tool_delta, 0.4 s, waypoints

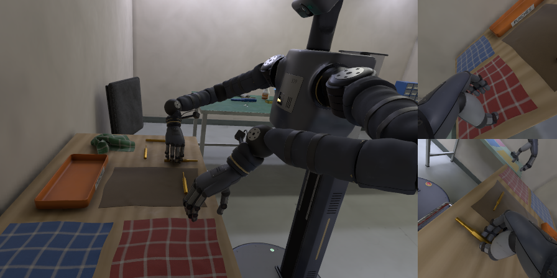R -86 465 945, 0 100 0, 28 0 -96, 8, tips 16 33 124, 21 57 125, 4 56 125, -12 53 121, -28 54 109. L 32 387 517, 0 100 0, 99 0 16, 52, tips 15 -14 124, 21 -81 125, 4 -81 125, -12 -81 122, -27 -83 109. Base. Camera 1279, 3 36 93, 100 -9 0

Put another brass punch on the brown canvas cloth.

R500500491500500500492t502519493i499490496m500495498r500497499l500500500 L500500500500500500499t500500500i500501499m500500500r500500500 B500500500
